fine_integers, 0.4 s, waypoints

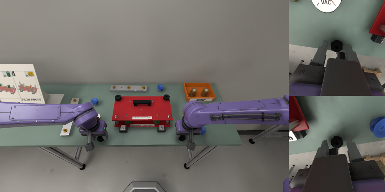R 364 -181 27, 0 0 -100, 0 -100 0, 48. L 361 209 27, 0 0 -100, 1 -100 0, 48. Base. Head 0 52. Camera 125 0 637, 62 0 -78, 0 -100 0
36433,-18058,2723,-31407,-57,35,4790,36098,20895,2727,31373,121,-27,4768,0,0,0,-4,9008

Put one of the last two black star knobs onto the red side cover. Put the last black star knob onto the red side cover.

36458,-18061,1440,-31407,-70,26,4790,36112,20862,1441,31363,112,-11,4768,5,0,0,-28,8998
